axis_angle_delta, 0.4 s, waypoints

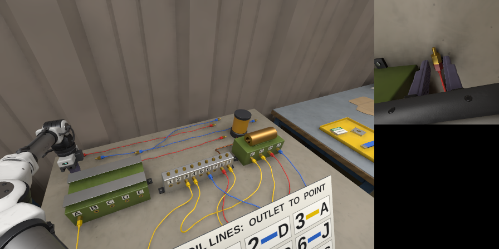R 824 231 21, -21 1 -98, 98 0 -21, 23. Base. Camera 251 -32 628, 74 -30 -61, -37 -93 0

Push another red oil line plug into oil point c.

position: 0.0 -0.1 -0.5; rotation: 0.35 0.00 -0.94 0.3; gripper: 0.0
